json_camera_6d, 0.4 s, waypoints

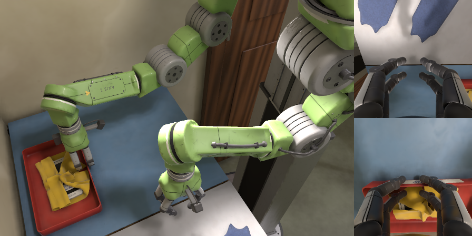R -290 123 936, -1 66 75, 44 68 -59, 28, tips 18 -22 146, 18 22 146, -18 21 146, -18 -22 147. L 6 212 770, -1 66 75, -91 30 -28, 29, tips 19 22 146, 18 -22 147, -18 -22 147, -18 22 146. Base. Camera 820, 1 -66 -75
{"right": {"position": [-0.290, 0.123, 0.936], "rotation": [0.899, -0.322, 0.298, 0.438, 0.678, -0.590], "gripper": 0.028, "thumb": [0.018, -0.022, 0.146], "index": [0.018, 0.022, 0.146], "middle": [-0.018, 0.021, 0.146], "ring": [-0.018, -0.022, 0.147]}, "left": {"position": [0.006, 0.212, 0.770], "rotation": [0.410, 0.689, -0.597, -0.912, 0.302, -0.278], "gripper": 0.029, "thumb": [0.019, 0.022, 0.146], "index": [0.018, -0.022, 0.147], "middle": [-0.018, -0.022, 0.147], "ring": [-0.018, 0.022, 0.146]}, "base": [0.000, 0.000, 0.000]}

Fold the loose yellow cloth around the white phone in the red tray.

{"right": {"position": [-0.290, 0.133, 0.947], "rotation": [0.899, -0.328, 0.291, 0.438, 0.675, -0.593], "gripper": 0.028, "thumb": [0.018, -0.022, 0.146], "index": [0.018, 0.022, 0.146], "middle": [-0.018, 0.022, 0.146], "ring": [-0.018, -0.022, 0.147]}, "left": {"position": [0.006, 0.212, 0.770], "rotation": [0.410, 0.689, -0.597, -0.912, 0.302, -0.278], "gripper": 0.029, "thumb": [0.019, 0.023, 0.147], "index": [0.018, -0.023, 0.146], "middle": [-0.018, -0.022, 0.147], "ring": [-0.018, 0.022, 0.147]}, "base": [0.000, 0.000, 0.000]}
